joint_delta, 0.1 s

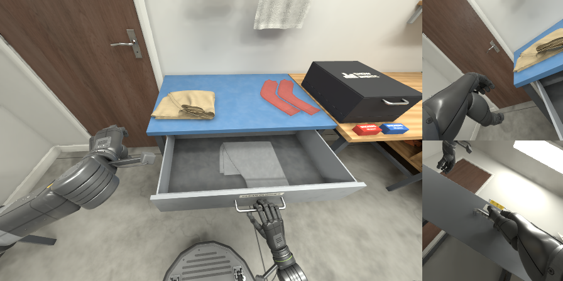R joints -36 14 -4 104 1 50 6, 298 -203 28, 92 22 -32, 31 9 95, 0, tips 65 96 80, 24 81 105, 4 84 111, -13 78 105, -31 68 91. L joints 52 51 -49 144 4 -103 70, 469 232 252, 48 14 -87, -83 -23 -50, 62, tips 15 -8 124, 21 -86 126, 4 -86 125, -12 -86 122, -27 -88 109. Torso joints 191. Base. Head -6 40. Camera 151 -8 614, 66 -8 -75, -10 -99 2

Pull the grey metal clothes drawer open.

R483489500489502535494500t500501499i500500500m500500500r500500501l500495499 L501500500501500499500501t500500500i500500500m500500500r500500500l500500500 B500500500
